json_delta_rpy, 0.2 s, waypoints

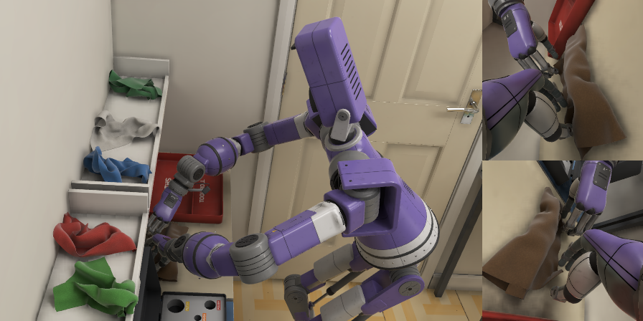R 606 -70 36, 45 -12 -89, 25 97 0, 38, tips 15 21 124, 21 73 125, 4 74 125, -12 74 121. L 602 71 23, 51 2 -86, -22 97 -11, 31, tips 15 -24 124, 21 -70 125, 4 -70 125, -13 -70 122. Base. Camera 472 1266 1305, -7 -80 -59, -100 1 9

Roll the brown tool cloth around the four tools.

{"right": {"position": {"x": -0.1, "y": 1.0, "z": -5.9}, "rotation": {"roll": 0.1, "pitch": -0.5, "yaw": 0.0}, "grip": 0.40, "thumb": {"thumb_x": 0.1, "thumb_y": -0.8, "thumb_z": 0.2}, "index": {"index_x": 0.0, "index_y": 0.2, "index_z": 0.0}, "middle": {"middle_x": -0.1, "middle_y": -0.8, "middle_z": 0.1}, "ring": {"ring_x": 0.0, "ring_y": 0.1, "ring_z": -0.1}}, "left": {"position": {"x": -0.2, "y": 0.7, "z": -5.0}, "rotation": {"roll": -1.0, "pitch": -0.2, "yaw": 0.0}, "thumb": {"thumb_x": 0.1, "thumb_y": 0.2, "thumb_z": 0.0}, "middle": {"middle_x": 0.0, "middle_y": -0.1, "middle_z": 0.0}, "ring": {"ring_x": 0.0, "ring_y": -0.1, "ring_z": 0.0}}, "base": {"forward": 0.0, "left": 0.1, "turn_left": 0.0}}
